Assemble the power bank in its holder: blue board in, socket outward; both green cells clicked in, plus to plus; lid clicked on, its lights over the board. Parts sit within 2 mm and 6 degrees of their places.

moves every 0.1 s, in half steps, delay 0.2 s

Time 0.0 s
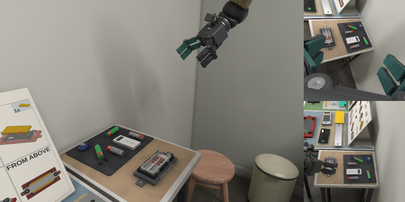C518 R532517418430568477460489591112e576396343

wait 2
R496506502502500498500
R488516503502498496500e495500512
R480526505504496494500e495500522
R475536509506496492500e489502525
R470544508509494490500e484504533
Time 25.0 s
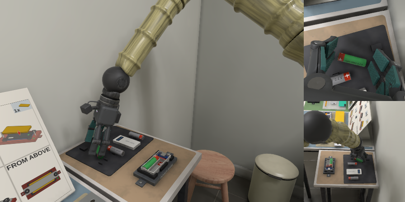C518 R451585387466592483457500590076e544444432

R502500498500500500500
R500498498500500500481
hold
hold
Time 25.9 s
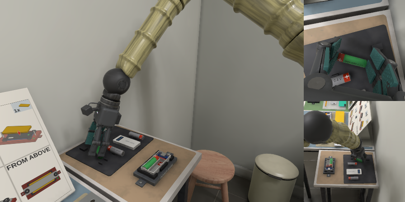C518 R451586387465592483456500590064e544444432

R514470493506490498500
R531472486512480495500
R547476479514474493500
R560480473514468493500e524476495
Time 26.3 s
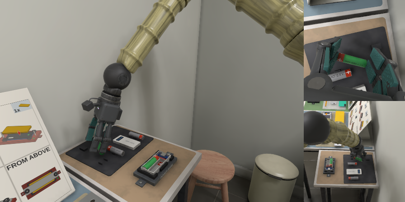C518 R453581386467593484451498587064e547443433

R570486470516466493500e523474491
R574490468516466493500e521476491
R576494466515464491500e519480491
R578498466513464489500e514482493
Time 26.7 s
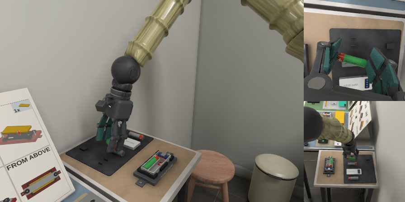C518 R467577380474596488432491573064e553437432

R578502466513466489500e510486493
R576502466511466491500e508488492
R576504464511464489500
R576504466511464489500
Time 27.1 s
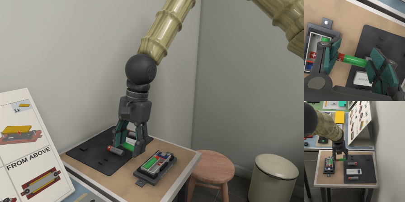C518 R484577373484598493414490551064e556432429

R570506468509466488500
R564508471509466488500
R551508477507464488500
R537508484507462488500
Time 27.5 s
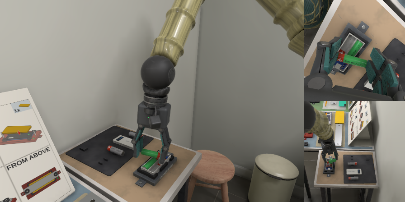C518 R500578366493600497403494525064e557430427

R521506491504456492500e490514507
R506502496502446496500e497520520
R500500498500434498500
R500500500500426500500
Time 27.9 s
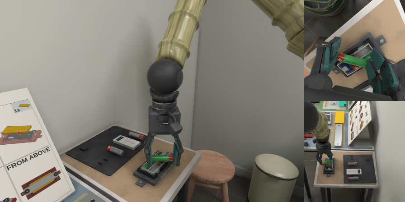C518 R506579363500600500401500486064e554433428

R500500502500422500500e504526532
R500498500500424500500
R500500498500434500500
R500500498500448500500
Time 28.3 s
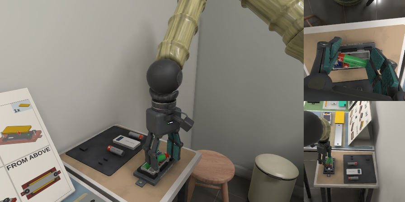C518 R506579363500600500420500439064e555438435

R500500500500472500500
hold
hold
R500500498500500500500
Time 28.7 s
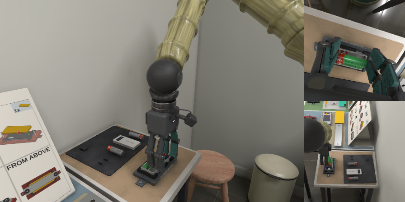C518 R506579363500600500443500418064e555443439

hold
R500506500
R500512500
R500514500
R500510500
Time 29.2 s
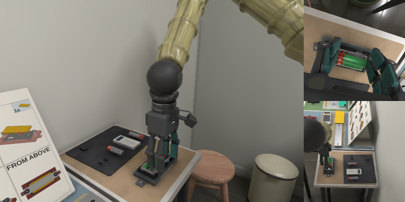C518 R506581363500600500443500418064e554443439

R500510500
R500514500
R500516498
R502518498
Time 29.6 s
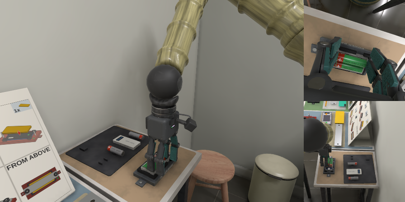C518 R506583363500600500443500418064e553444438

R500518500
R500520500
hold
hold
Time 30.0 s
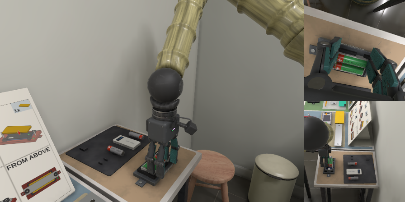C518 R506585363499600501443500418064e551444437

R500512500
R500504500
R502498500
R502492500
R500492498
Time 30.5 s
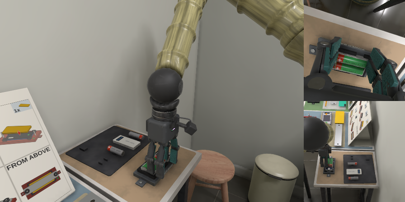C518 R506585363500600500443500418064e551445438

hold
hold
hold
R502502500
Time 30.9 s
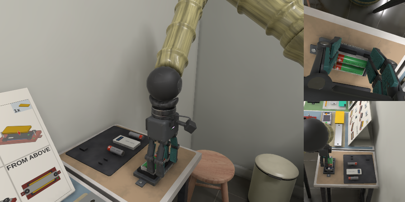C518 R506584363500600500443500418064e552445438

R502506500500500500510
R500504498500498500509
R500502498
R500500500500500500500
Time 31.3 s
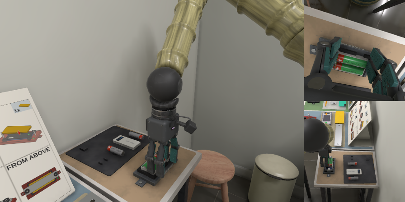C518 R507585363500600500443500418067e551445438

hold
hold
hold
R500486498
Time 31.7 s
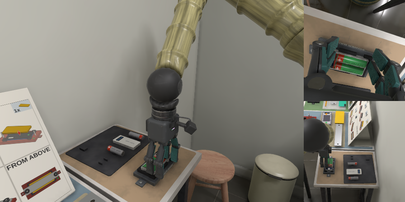C518 R506585363500600500444500417073e551445438

R498476502
R489478515
R476486531500500500478
R461492550500498500500e523510523
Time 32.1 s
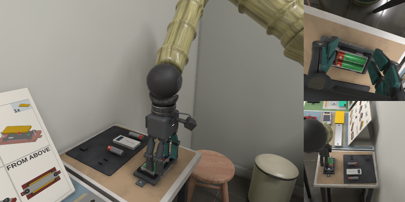C518 R506582363500600500444500417073e554444439

R450496565e525516527
R442496573
R438498579500498500500
R438502581
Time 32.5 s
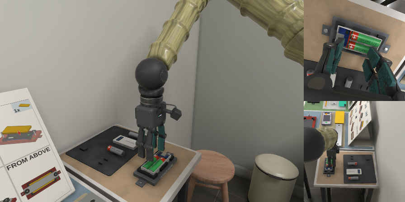C518 R497580375500600500445500417051e559446444

R438506579502498500500
R442508575
R446512567502498502500
R457514554
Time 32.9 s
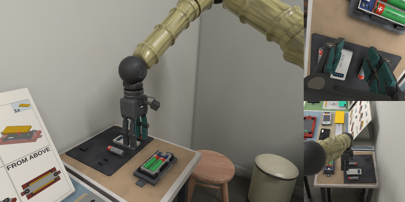C518 R483581393500600499446500416051e562454451

R470514536
R483508519
hold
hold
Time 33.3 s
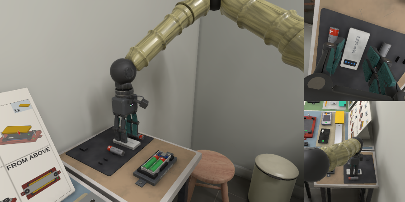C518 R475584404500600500446500416051e562459455

hold
hold
hold
R500498498
hold
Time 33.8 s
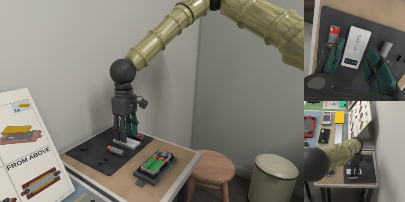C518 R475584404499600500446500416051e561460455

hold
R500500498
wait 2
R498508498
R498518498
R498522500
R498518500
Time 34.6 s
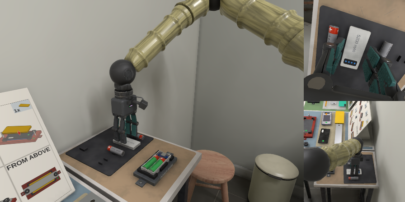C518 R474586404500600500446500416051e560460454

R500514500
R500510498e492500496
Re494498496
hold
